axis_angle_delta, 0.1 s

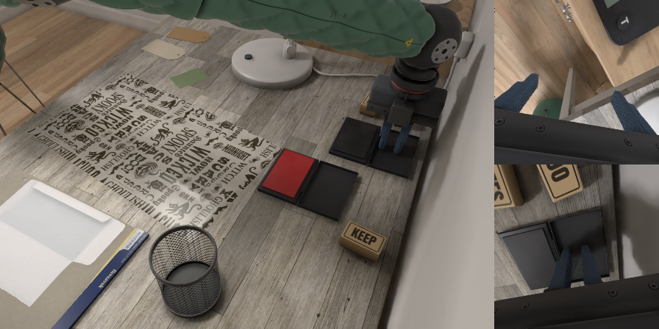R 911 -681 20, 1 -1 -100, 71 -71 1, 16. L 912 -57 136, 0 0 -100, 0 -100 0, 110. Camera 509 -1088 510, 20 65 -73, 95 -31 -1

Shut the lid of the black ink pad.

right position: -0.8 0.8 -0.3; rotation: 0.30 0.95 0.02 0.6
left position: 0.0 0.0 0.0; rotation: 0.45 0.59 -0.67 0.1
